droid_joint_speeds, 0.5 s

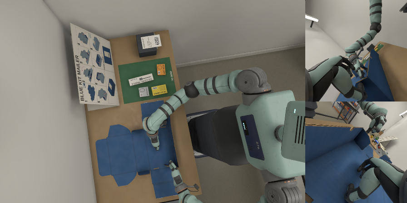R joints 42 16 -28 73 91 -92 -30, 486 -39 -1, 1 1 -100, 2 100 1, 25, tips 15 13 90, 13 65 91, 5 36 62. L joints 23 45 -33 103 120 -46 -52, 424 94 76, 16 -57 -81, -22 78 -59, 26, tips 13 -12 91, 14 -66 92, 5 -37 62. Torso joints 313. Base. Camera 516 -93 1209, -5 -15 -99, -98 18 2

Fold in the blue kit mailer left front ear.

[0.00, 0.00, 0.00, 0.00, 0.00, 0.00, 0.00, 0.68, 0.000, 0.000, 0.000, 0.000, 0.000, 0.000, 0.000, 0.000, 0.000, 0.08, -0.10, -0.13, 0.00, 0.09, -0.21, -0.05, 0.70, -0.002, -0.002, 0.000, 0.000, 0.000, 0.000, 0.000, 0.000, 0.000, 0.000, 0.000, 0.000, 0.000]
